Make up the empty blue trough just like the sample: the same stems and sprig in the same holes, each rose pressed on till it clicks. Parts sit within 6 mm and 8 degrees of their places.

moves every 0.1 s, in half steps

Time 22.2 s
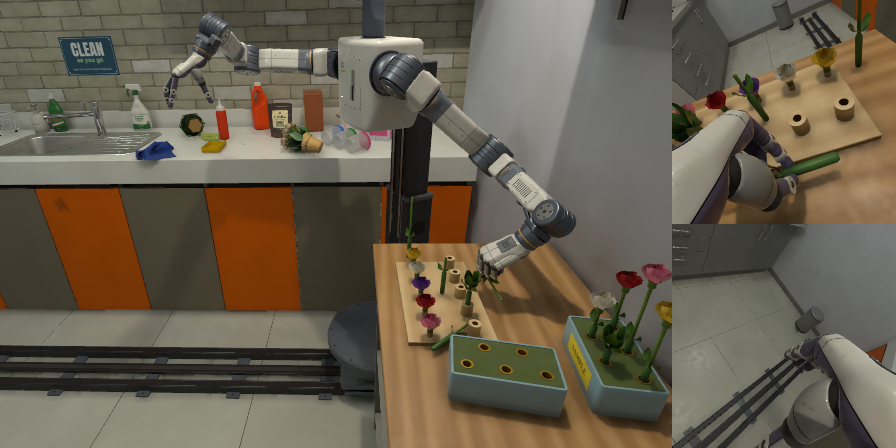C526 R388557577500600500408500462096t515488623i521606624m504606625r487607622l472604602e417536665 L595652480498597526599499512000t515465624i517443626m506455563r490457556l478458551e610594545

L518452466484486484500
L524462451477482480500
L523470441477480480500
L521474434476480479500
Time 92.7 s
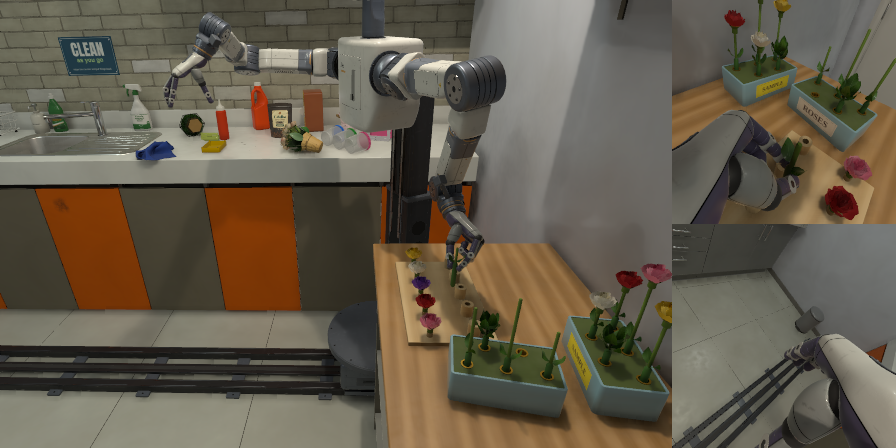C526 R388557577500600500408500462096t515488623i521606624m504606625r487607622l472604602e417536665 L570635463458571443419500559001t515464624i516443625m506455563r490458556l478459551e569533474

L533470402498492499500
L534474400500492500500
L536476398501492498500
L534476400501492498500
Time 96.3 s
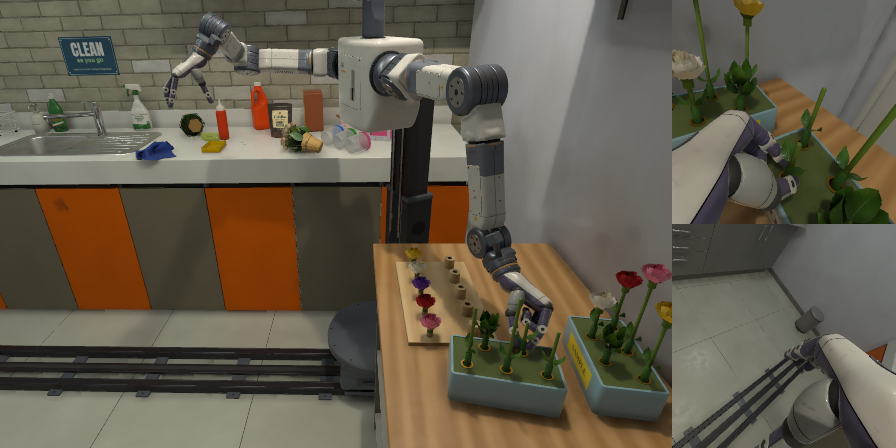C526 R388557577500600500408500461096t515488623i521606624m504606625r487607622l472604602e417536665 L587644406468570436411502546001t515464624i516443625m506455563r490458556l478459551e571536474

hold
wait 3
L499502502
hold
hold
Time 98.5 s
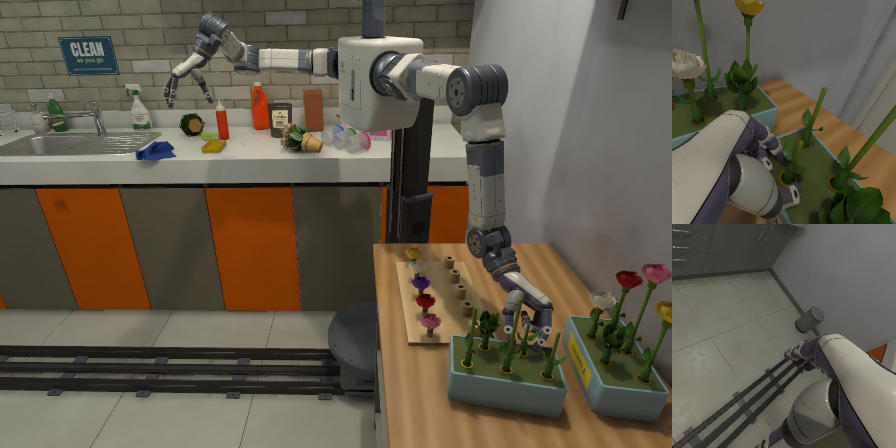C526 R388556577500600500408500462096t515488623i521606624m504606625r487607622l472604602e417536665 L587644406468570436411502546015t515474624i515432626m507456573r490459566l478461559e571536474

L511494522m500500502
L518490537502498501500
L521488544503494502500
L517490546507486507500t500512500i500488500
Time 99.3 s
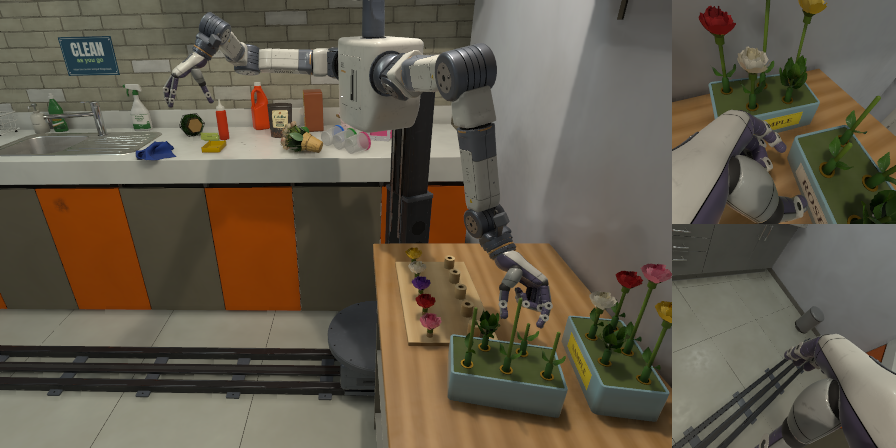C526 R388557577500600500408500462096t515488623i521606624m504606625r487607622l472604602e417536665 L592640422473573437404487526036t515488624i515418626m507456574r490459566l479461559e563526473

L486496541515468520500
L483496542514470519500
L483496542515470517500
L483496539516470518500
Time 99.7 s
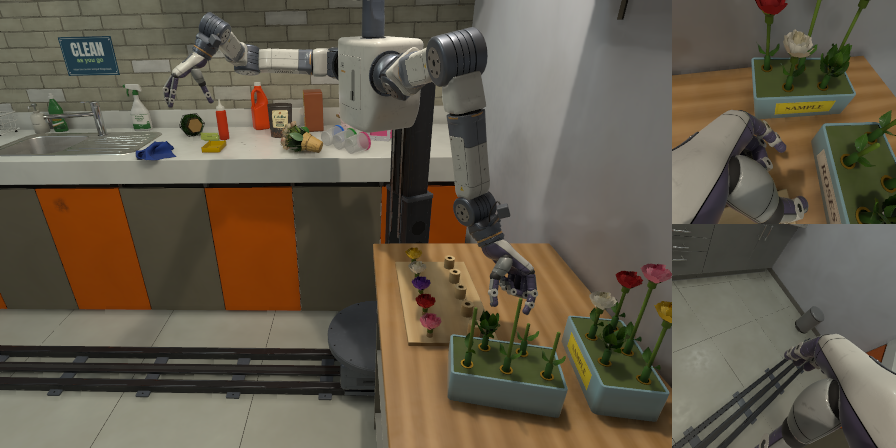C526 R388556577500600500408500462096t515488623i521606624m504606625r487607622l472604602e417536665 L589639431477576439404472502037t515489624i515418626m507456574r490459566l479461559e558520473

L480498540516468518500
L480498540516468518500
L480496540515468520500
L481496538515470520500
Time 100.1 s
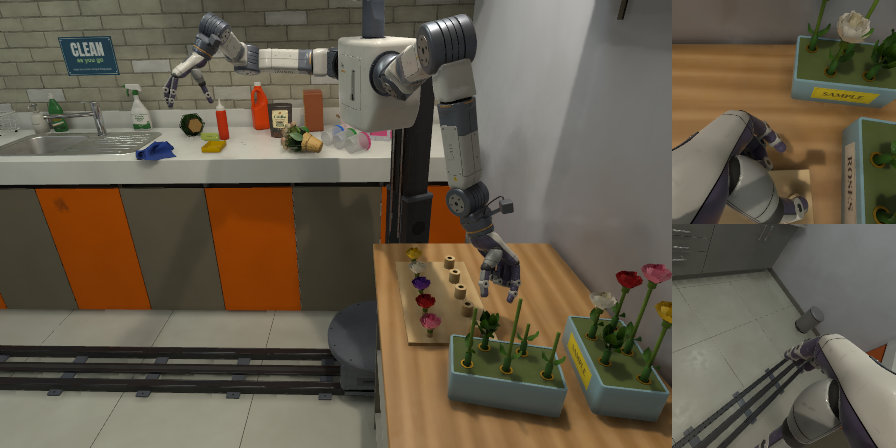C526 R388557577500600500408500462096t515488623i521606624m504606625r487607622l472604602e417536665 L585639440480580443411460476037t515489624i515418626m507456574r490459566l479461559e553514475

L481496538515470517500
L481496538515470517500
L480498540516470518500
L481498538516470518500
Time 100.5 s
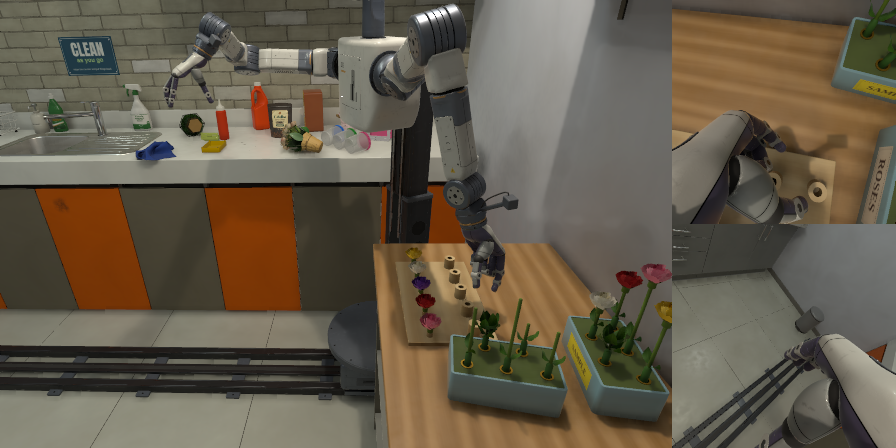C526 R388557577500600500408500462096t515488623i521606624m504606625r487607622l472604602e417536665 L581638448481583447425453453037t515489624i515418626m507456574r490459566l479461559e548510475

L480496540515468520500
L480496540515468520500
L481496538515470520500
L483496539516470518500
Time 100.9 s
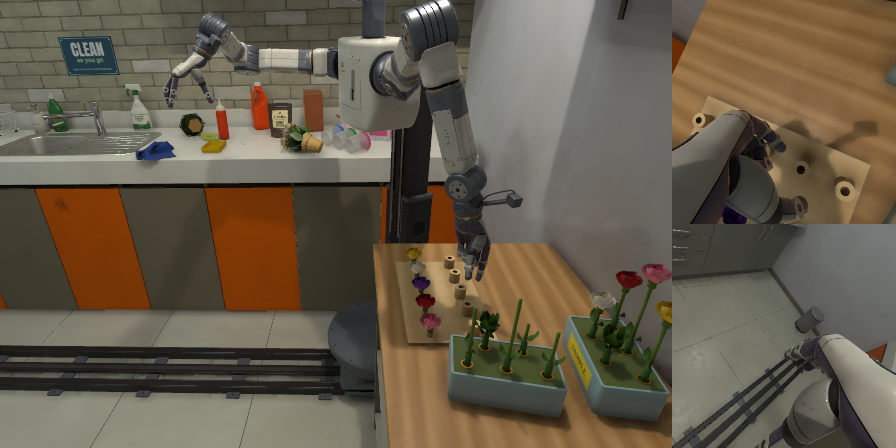C526 R388557577500600500408500462096t515488623i521606624m504606625r487607622l472604602e417536665 L577638457481586452446450432037t515489624i515418626m507456574r490459566l479461559e545508476

L481498538516468518500
L481498538515468517500
L481498538514470519500
L480496540515470520500
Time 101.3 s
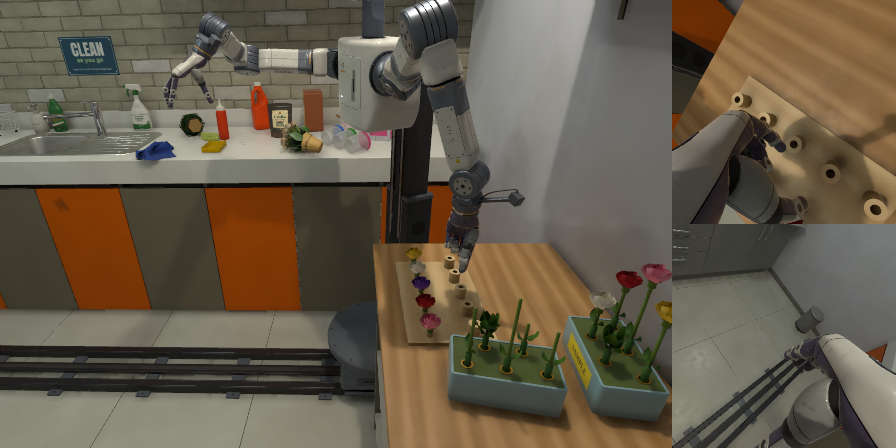C526 R388557577500600500408500461096t515488623i521606624m504606625r487607622l472604602e417536665 L573637465480588457470453417037t515489624i515418626m507456574r490459566l479461559e545507477

L481496538515470520500
L483498539516470518500
L481498538515470517500
L480498540514468519500
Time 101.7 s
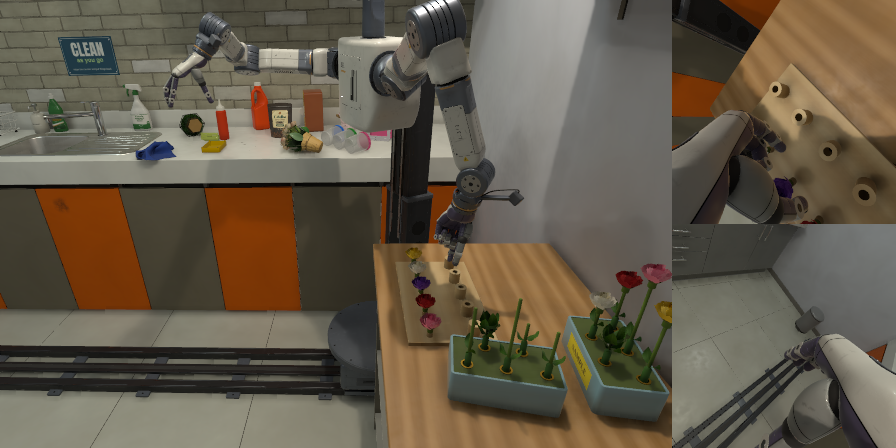C526 R388557577500600500408500462096t515488623i521606624m504606625r487607622l472604602e417536665 L568636474477590462496460408037t515489624i515418626m507456574r490459566l479461559e548507477

L480498540515468520500e523508499
L482500541515470520500e519512496
L483500539515470520500
L480500537514468519500
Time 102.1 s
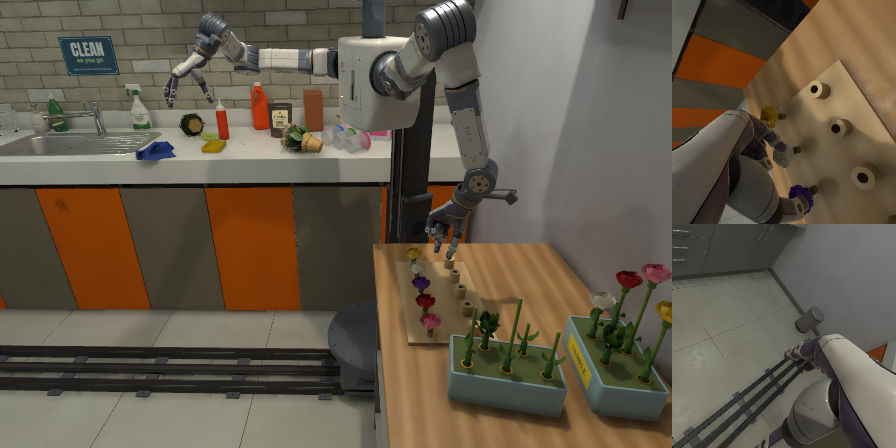C526 R388556577500600500408500462096t515488623i521606624m504606625r487607622l472604602e417536665 L564636482472590466522472407037t515489624i515418626m507456574r490459566l479461559e553508477

L480502537515468517500
L478504539516470518500
L477508537515470520500
L477512530514470519500
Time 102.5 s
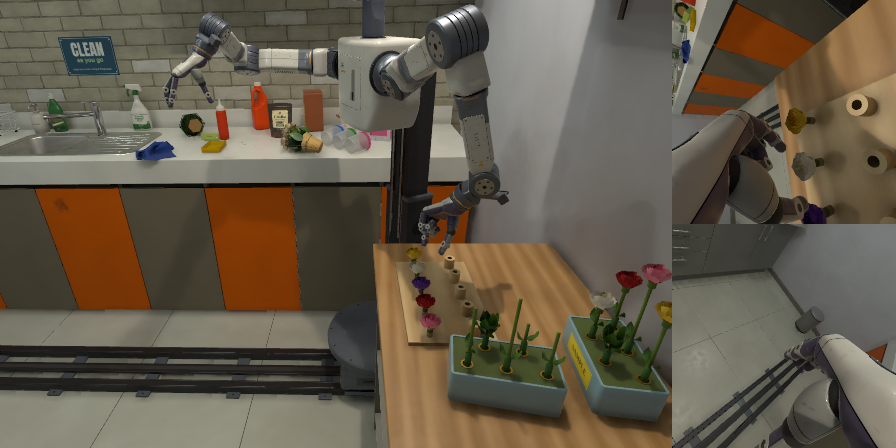C526 R388557577500600500408500461096t515488623i521606624m504606625r487607622l472604602e417536665 L559637491468590469546487412037t515489624i515418626m507456574r490459566l479461559e560512476

L476518520512472518500
L479522510511476515500
L483524500508484510500
L489518495504492505500
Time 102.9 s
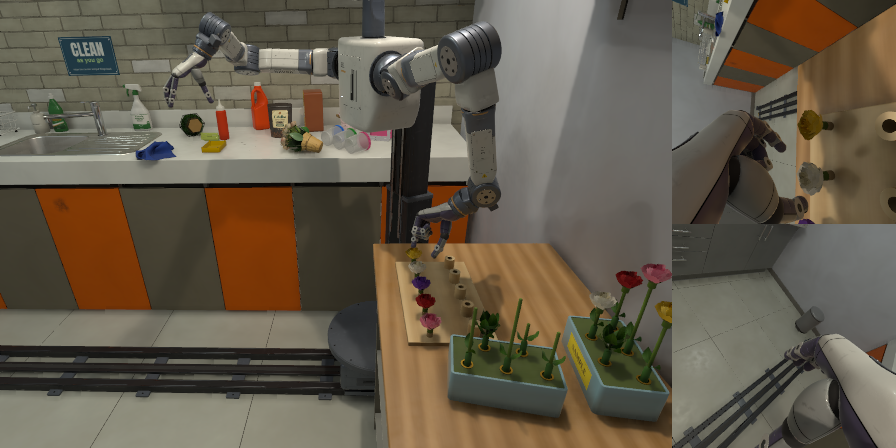C526 R388556577500600500408500461096t515488623i521606624m504606625r487607622l472604602e417536665 L555641493464588470561499421037t515489624i515418626m507456574r490459566l479461559e565519475

hold
hold
L500500500500500500500
hold
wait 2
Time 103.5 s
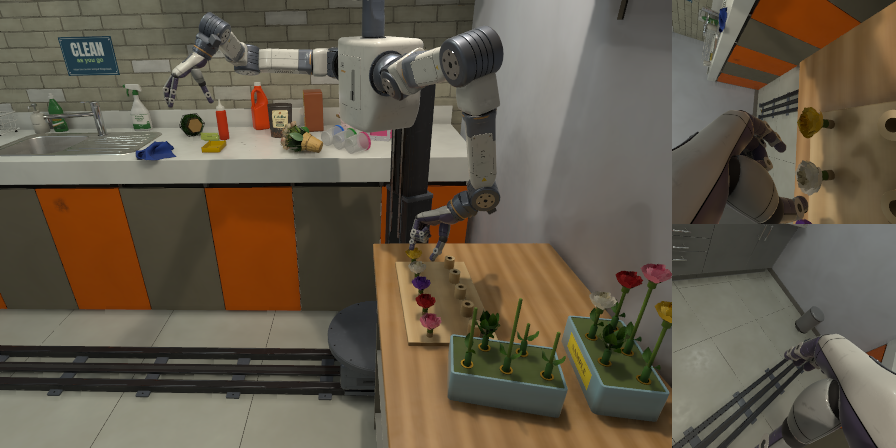C526 R388557577500600500408500462096t515488623i521606624m504606625r487607622l472604602e417536665 L554642493463588471563500422037t515489624i515418626m507456574r490459566l479461559e566521475

L493512493
L486522488
L486530488
L490530490
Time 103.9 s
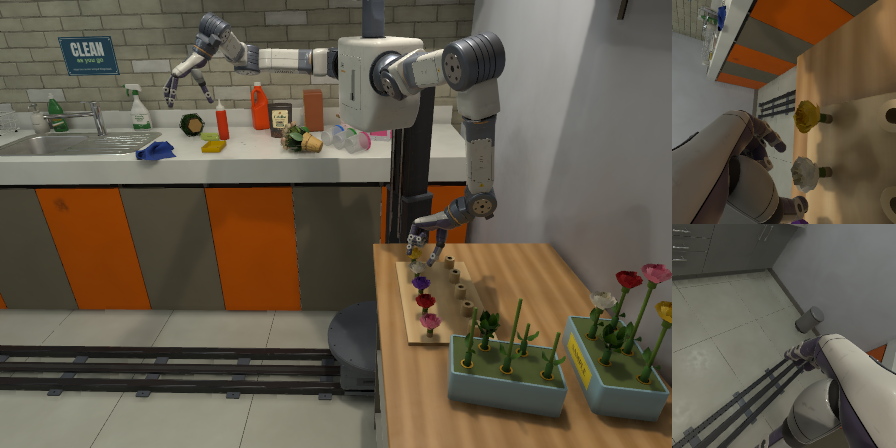C526 R388557577500600500408500462096t515488623i521606624m504606625r487607622l472604602e417536665 L552646491463588471562500422037t515489624i515418626m507456574r490459566l479461559e568523475

L493528495
L498524499
L500516500
hold
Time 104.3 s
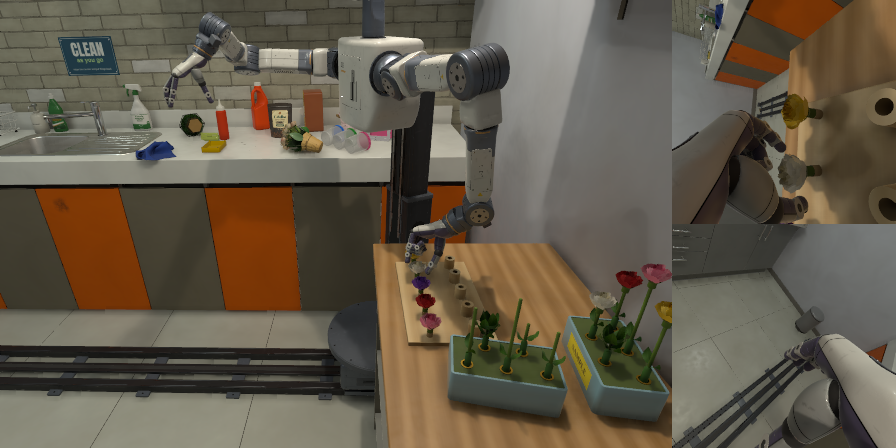C526 R388556577500600500408500461096t515488623i521606624m504606625r487607622l472604602e417536665 L551651490463588471563500422037t515489624i515418626m507456574r490459566l479461559e570528475

L500500500
Lt500492500i500505500
Lt500486500i500511500
Li500512500
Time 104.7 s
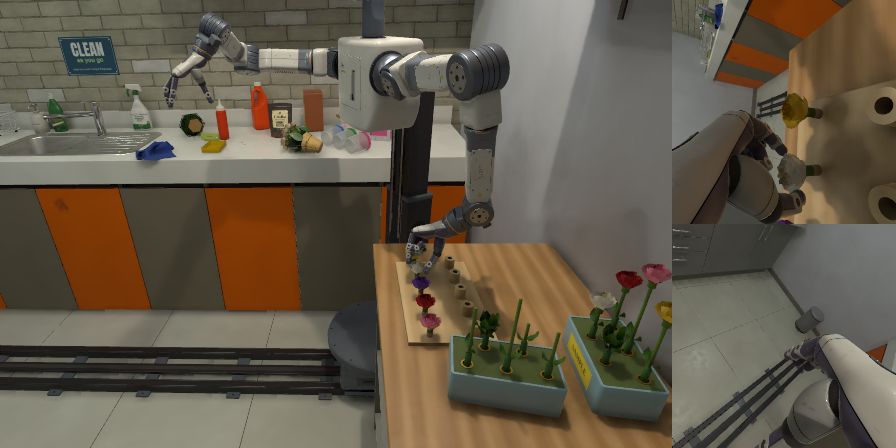C526 R388557577500600500408500462096t515488623i521606624m504606625r487607622l472604602e417536665 L551651490463588471563500422024t515479624i515425626m507456574r490459566l479461559e570528475

Lt500498500i500503500
Lt501495499i501507499m500500498r500500499l500500499
Lt501489497i501512497m500500497r500500497l500500497
Lt501486497i501513497m500500497
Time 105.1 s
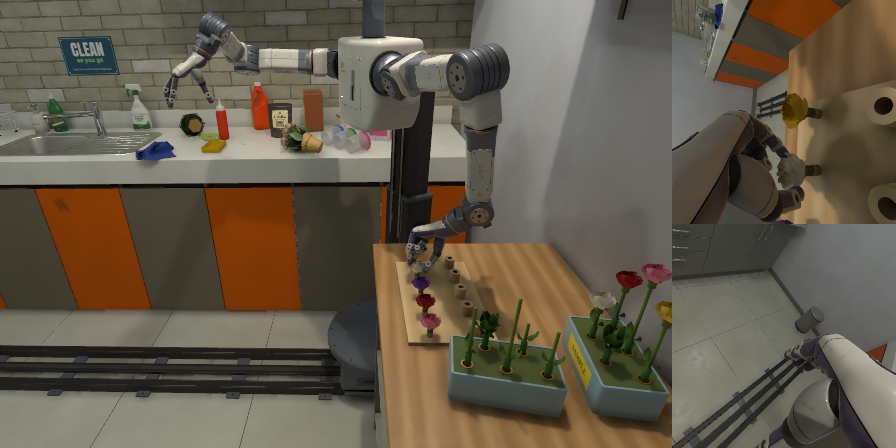C526 R388557577500600500408500462096t515488623i521606624m504606625r487607622l472604602e417536665 L551651490463588471563500422021t515478624i515428625m507456572r490459564l479461557e570528475

Lt501485497i501514497m500500497r500500497l501499497
Lm500500497r500500497l501499498
Lm500500497l501499498
Lm500500497r500500497l500500498
hold
Li502514497m500500497r500499497l500500498
L500498500
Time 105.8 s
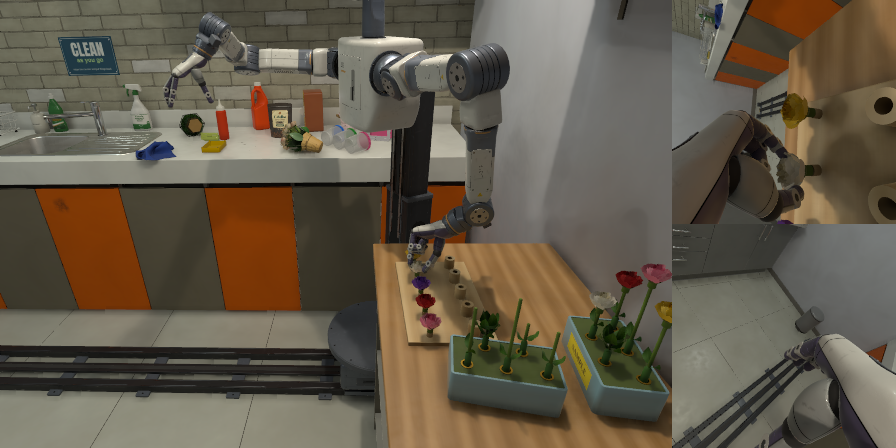C526 R388557577500600500408500462096t515488623i521606624m504606625r487607622l472604602e417536665 L551651490463588471563500422021t515477624i515428625m507456567r490459559l479460553e570528475

L500484500m500500497r500499498l500499498
L502466497500496500500
L509448477500486500500
L518440456500474500500m500499499r500499499l500499499
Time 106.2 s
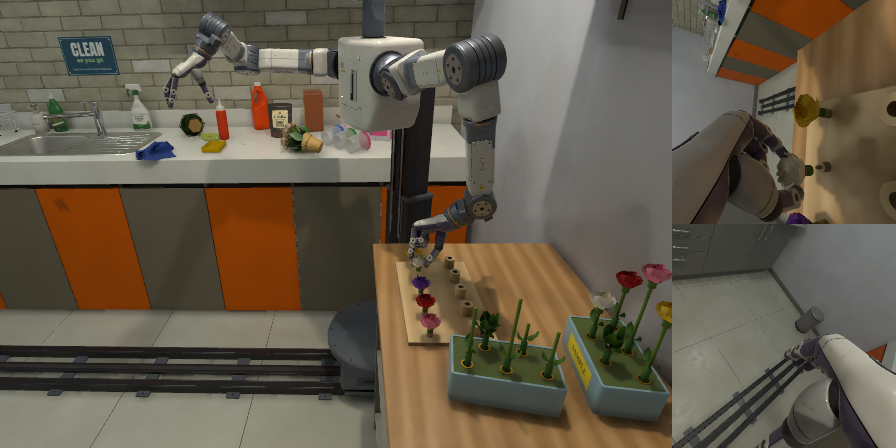C526 R388557577500600500408500462096t515488623i521606624m504606625r487607622l472604602e417536665 L552645488465588469566500425021t515477624i515428625m507456564r490458557l478459551e567522475

L526442433500468500500e471458504
L534452419500466500500
L537458407500464500500
L537462407500464500500
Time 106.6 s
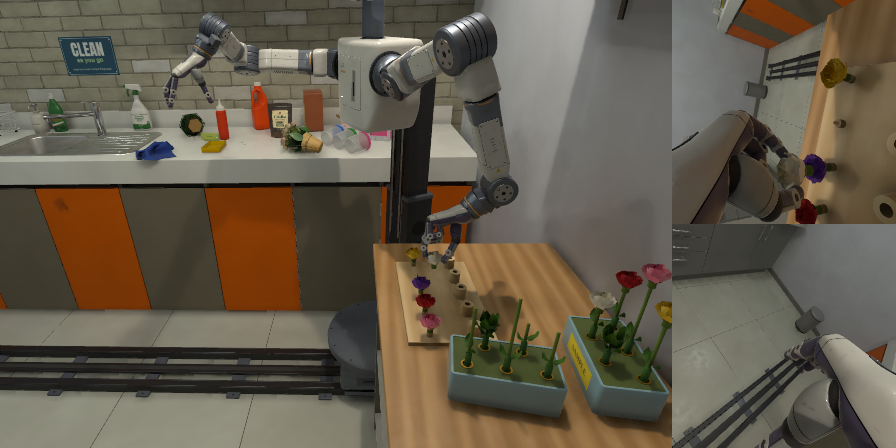C526 R388557577500600500408500461096t515488623i521606624m504606625r487607622l472604602e417537665 L559634472473589462582500443021t515477624i515428625m507455563r490458556l478458550e563514476

L538464409499464502500
L539464408497464501500
L537464407498466499500
L536464408498466499500e493494500
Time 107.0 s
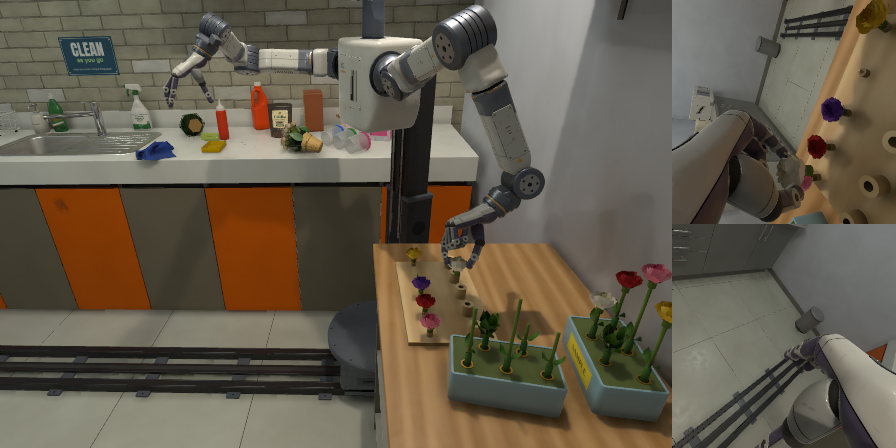C526 R388556577500600500408500461096t515488623i521606624m504606625r487607622l472604602e417537665 L567626452484588456594500466021t515477624i515428625m507455563r490458556l478458550e562512477

L536464408500464500500
L537466407500464500500
L537466407498464499500
L539466408498466499500
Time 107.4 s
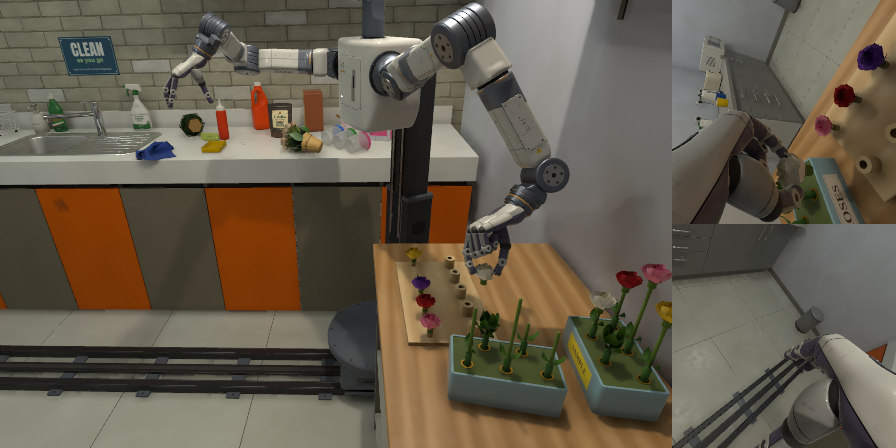C526 R388557577500600500408500462096t515488623i521606624m504606625r487607622l472604602e417536665 L575619432496589454600500491021t515477624i515428625m507455563r490458556l478458550e562511477

L538466405498464499500
L537474407498464499500e503516495
L534492412498466499500e507526493
L529512423498470499500e514538490
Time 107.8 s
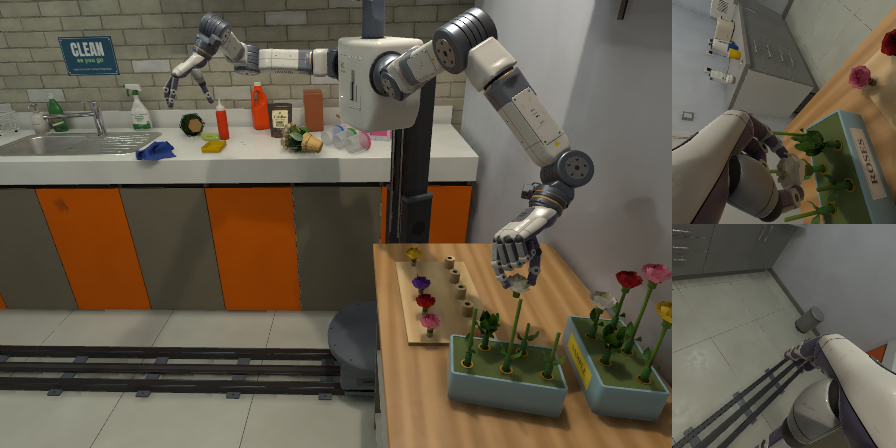C526 R388557577500600500408500461096t515488623i521606624m504606625r487607622l472604602e417537665 L584613413508589454599500516021t515477624i515428625m507455563r490458556l478458550e563514476

L518528449498480499500
L510536475498490499500
L505524493
L500510500
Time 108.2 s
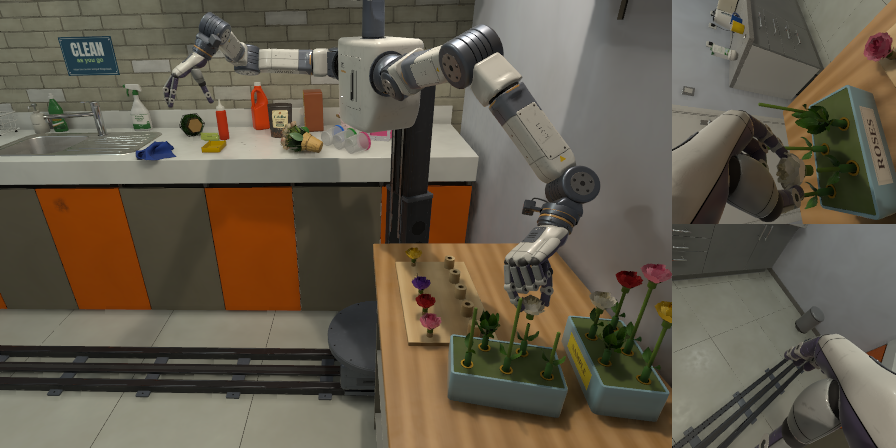C526 R388556577500600500408500461096t515488623i521606624m504606625r487607622l472604602e417537665 L587619405512588455597500526021t515477624i515428625m507455563r490458556l478458550e566521475

hold
L499500502
hold
hold
L500502500
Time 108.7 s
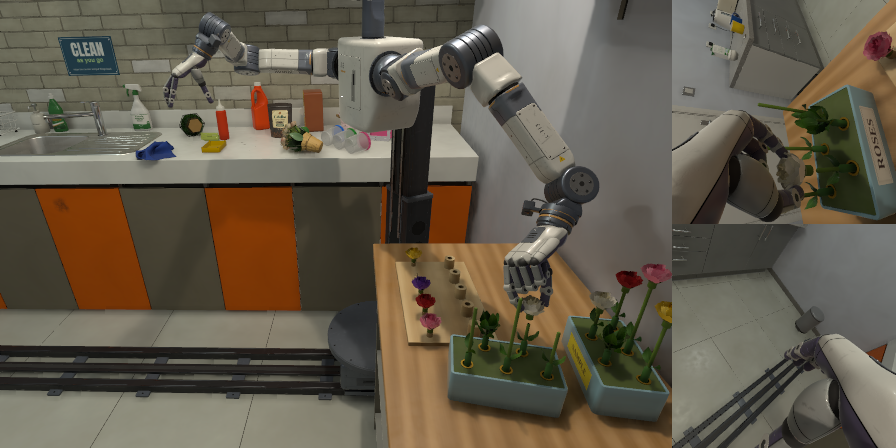C526 R388557577500600500408500462096t515488623i521606624m504606625r487607622l472604602e417537665 L586619406512588454597500525021t515477624i515428625m507455563r490458556l478458550e566521475

hold
hold
Lt500485497r499499500
hold
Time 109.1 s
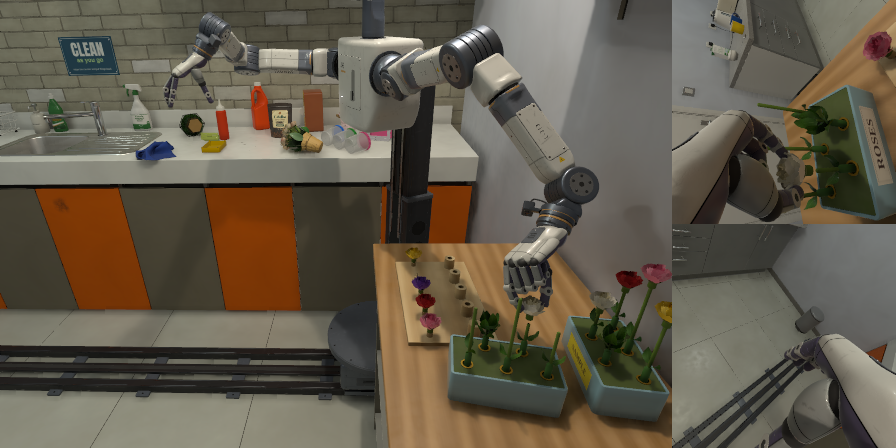C526 R388557577500600500408500462096t515488623i521606624m504606625r487607622l472604602e417537665 L586619406512588454597500525021t515477624i515428625m507455563r490457556l478458550e566521475

hold
L502502501
L503504502
L503506502
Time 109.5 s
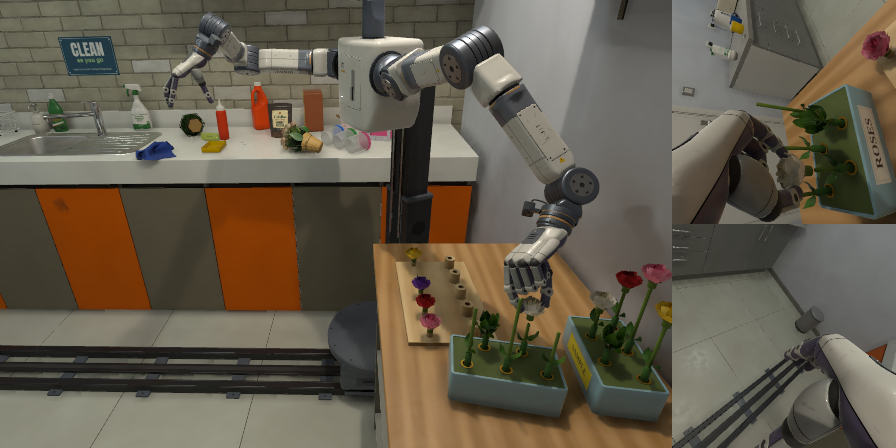C526 R388557577500600500408500461096t515488623i521606624m504606625r487607622l472604602e417537665 L587620406512588454597500525021t514477624i515428625m507455563r490457556l478458550e566521475

L502508501
L500510500
L498510499
L499508497
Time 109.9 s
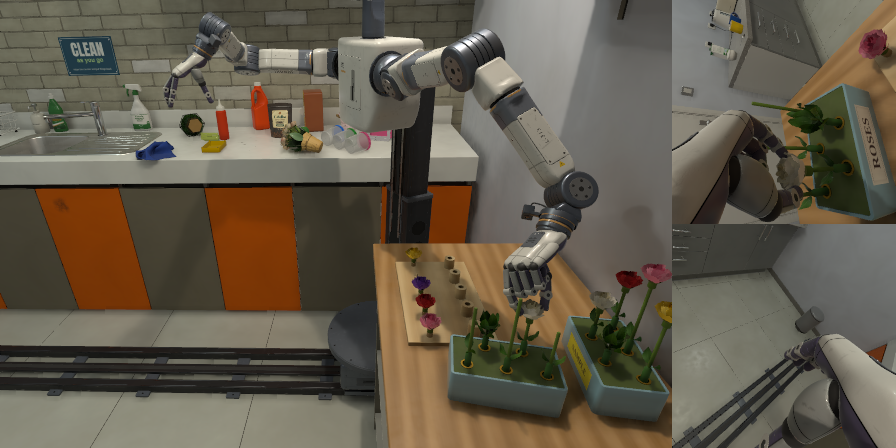C526 R388557577500600500408500462096t515488623i521606624m504606625r487607622l472604602e417537665 L587622406512588454597500525021t514477624i515428625m507455563r490457556l478458550e567522475

L499506494
L499504494
L499506497
L501508503
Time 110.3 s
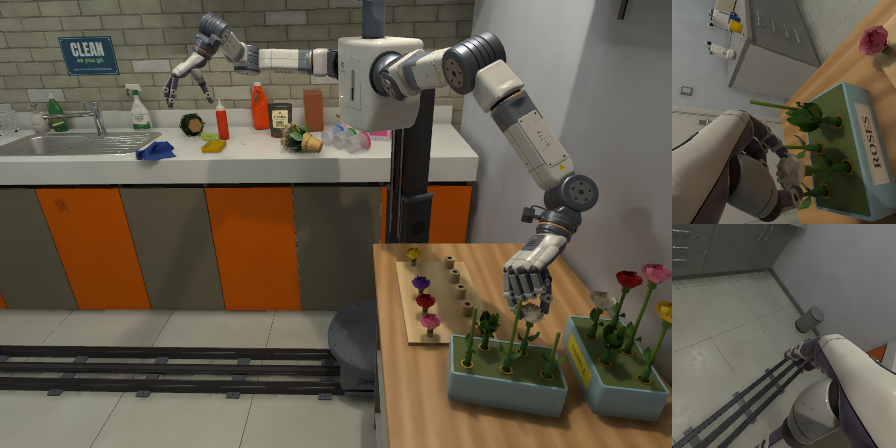C526 R388557577500600500408500462096t515488623i521606624m504606625r487607622l472604602e417537665 L587623405512588454597500525021t514477624i515428625m507455563r490457556l478458550e568524475

L501508503
L501508503
L500510500
L500510500
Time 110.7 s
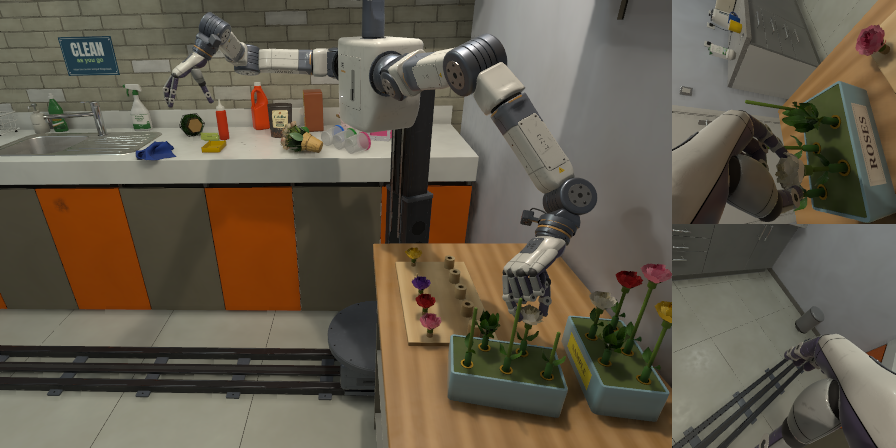C526 R388556577500600500408500462096t515488623i521606624m504606625r487607622l472604602e417537665 L586624405512588454597500525021t514477624i515428625m507455563r490457556l478458550e569525475

L500500500
hold
Lt503486497
hold
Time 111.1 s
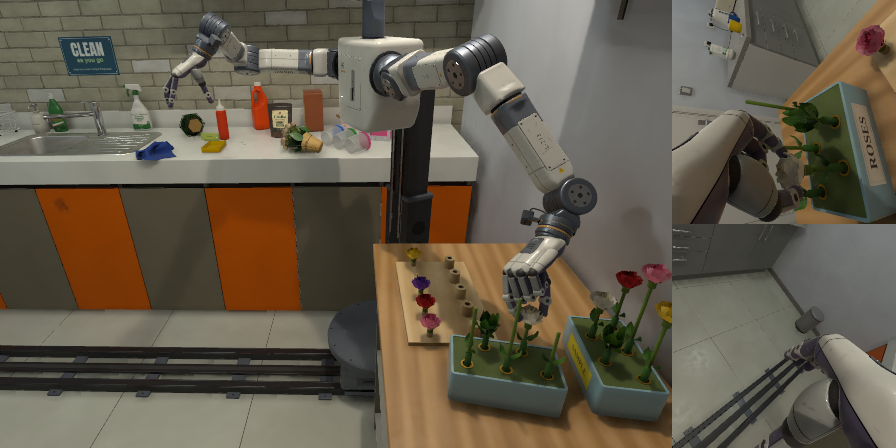C526 R388557577500600500408500461096t515488623i521606624m504606625r487607622l472604602e417537665 L586624405512588454597500525021t515477624i515428625m507455563r490457556l478458550e569524475

L502500501
hold
hold
L500500500t501489498i501511498
L500498500t500496499i500504499
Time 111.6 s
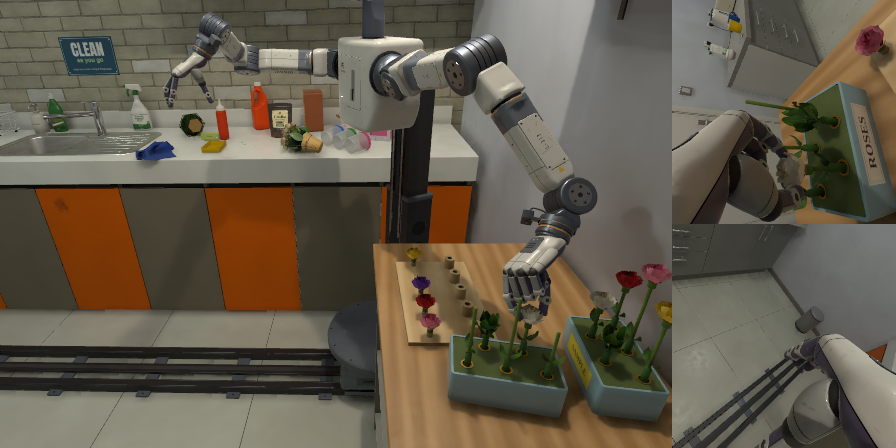C526 R388557577500600500408500462096t515488623i521606624m504606625r487607622l472604602e417537665 L587624406512588454597500525021t515477624i515428625m507455563r490457556l478458550e569524475

L500492500t500501500i500499500
L500486500t500503500i500497500
L500478500t500504500i500496500
L500472500
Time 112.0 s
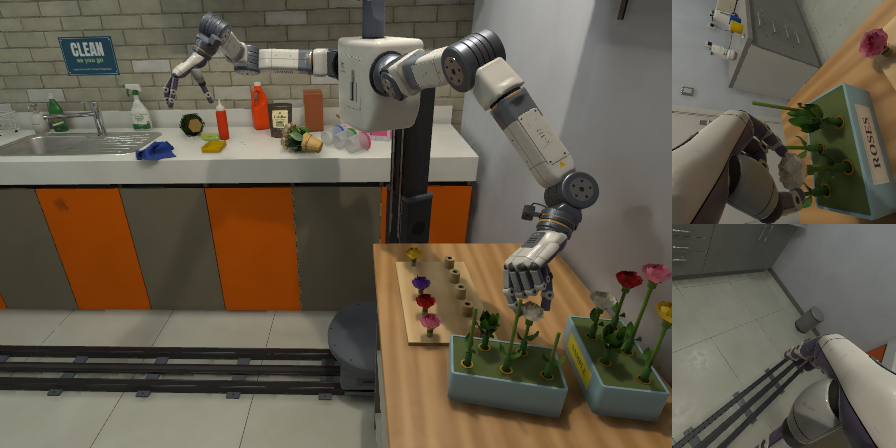C526 R388556577500600500408500462096t515488623i521606624m504606625r487607622l472604602e417537665 L587621406512588454597500525027t515481624i515424625m507455563r490457556l478458550e568522475

L500480500t500503500i500499500m500501503r500501502l500501501
Lm500501507r500502505l501502505
L500500500t500501500m500502507r500501504l500501504
Lm500500506r501503504l501501506
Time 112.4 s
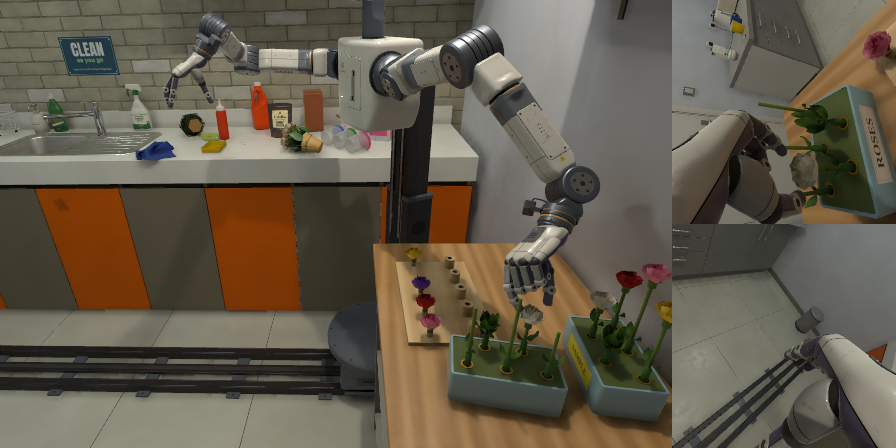C526 R388557577500600500408500461096t515488623i521606624m504606625r487607622l472604602e417537665 L587619406512588454597500525028t515483624i515424625m507457570r490458560l478460555e567521475

Lm499500504r501502504
Lm499500503l501501504
L497500501r500500502
Lm500500501r500500502
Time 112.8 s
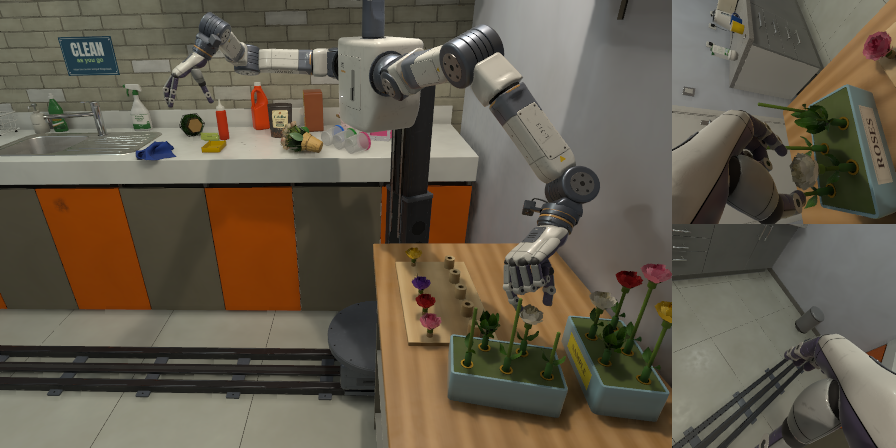C526 R388557577500600500408500462096t515488623i521606624m504606625r487607622l472604602e417537665 L586619406512588454597500525028t515483624i515424625m506457573r491461564l479461559e567521475

hold
Lr499499501
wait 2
Lt500488500i500512500
hold
